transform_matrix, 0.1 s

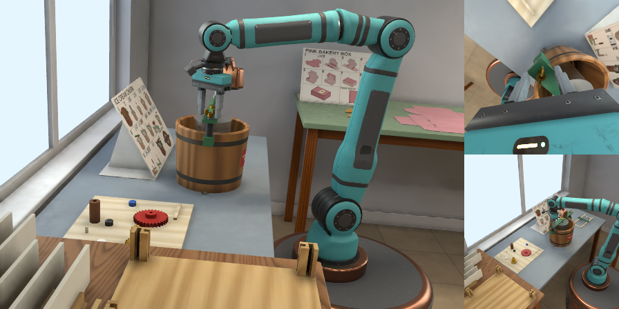R 484 180 274, 0 -1 -100, 92 -38 0, 50. Base. Camera 168 1664 645, 15 -94 -31, -98 -18 8
matrix: 0.385 0.923 -0.002 0.484 0.923 -0.385 -0.007 0.180 -0.007 0.001 -1.000 0.274; gripper: 0.050
base: 0.000 0.000 0.000

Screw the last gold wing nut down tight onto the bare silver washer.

matrix: 0.283 0.959 -0.002 0.515 0.959 -0.283 -0.007 0.192 -0.008 0.000 -1.000 0.280
